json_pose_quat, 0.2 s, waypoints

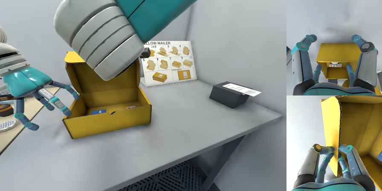R 494 113 1037, 92 32 -22, -38 63 -68, 5, tips 0 -8 118, 10 0 122, 0 10 122, -11 0 120. L 410 259 902, 9 -30 -95, 48 85 -22, 111, tips 0 62 123, 62 0 123, 0 -63 123, -62 0 123. Base. Head 0 29. Camera 166 0 1084, 88 0 -48, 0 -100 0
{"right": {"position": [0.494, 0.113, 1.037], "rotation": [0.612, -0.409, 0.664, -0.133], "gripper": 0.005, "thumb": [0.000, -0.008, 0.118], "index": [0.010, 0.000, 0.122], "middle": [0.000, 0.010, 0.122], "ring": [-0.011, 0.000, 0.120]}, "left": {"position": [0.410, 0.259, 0.902], "rotation": [0.083, 0.240, 0.958, -0.137], "gripper": 0.111, "thumb": [0.000, 0.062, 0.123], "index": [0.062, 0.000, 0.123], "middle": [0.000, -0.063, 0.123], "ring": [-0.062, 0.000, 0.123]}, "base": [0.000, 0.000, 0.000], "head": [0.001, 0.500]}

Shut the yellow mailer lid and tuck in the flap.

{"right": {"position": [0.495, 0.112, 1.029], "rotation": [0.597, -0.416, 0.673, -0.134], "gripper": 0.000, "thumb": [0.000, 0.001, 0.113], "index": [-0.012, 0.000, 0.105], "middle": [0.000, -0.012, 0.105], "ring": [0.012, -0.001, 0.105]}, "left": {"position": [0.412, 0.266, 0.907], "rotation": [0.082, 0.242, 0.957, -0.138], "gripper": 0.110, "middle": [0.000, -0.062, 0.123], "ring": [-0.061, 0.000, 0.123]}, "head": [-0.001, 0.500]}
